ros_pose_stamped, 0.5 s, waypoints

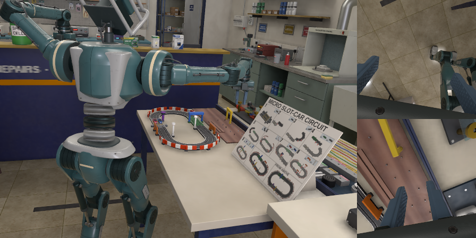R 555 -491 144, 0 0 -100, 36 -93 0, 31. L 324 444 321, 0 0 -100, 0 -100 0, 110. Base. Camera -1088 -669 581, 90 29 -33, 32 -94 6
right_pose: {position: {x: 0.5548, y: -0.4911, z: 0.1442}, orientation: {x: -0.983, y: -0.185, z: 0.000, w: 0.001}}
right_gripper: {position: 0.0307}
left_pose: {position: {x: 0.3244, y: 0.4439, z: 0.3210}, orientation: {x: -1.000, y: -0.001, z: -0.002, w: 0.001}}
left_gripper: {position: 0.1100}
base: {forward: 0.0000, left: 0.0000, turn_left: 0.000}

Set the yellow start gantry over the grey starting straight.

right_pose: {position: {x: 0.5566, y: -0.4894, z: 0.1438}, orientation: {x: -0.983, y: -0.185, z: 0.001, w: 0.000}}
left_pose: {position: {x: 0.3264, y: 0.4454, z: 0.3196}, orientation: {x: -1.000, y: -0.001, z: -0.001, w: 0.000}}
base: {forward: 0.0420, left: 0.0211, turn_left: 0.073}
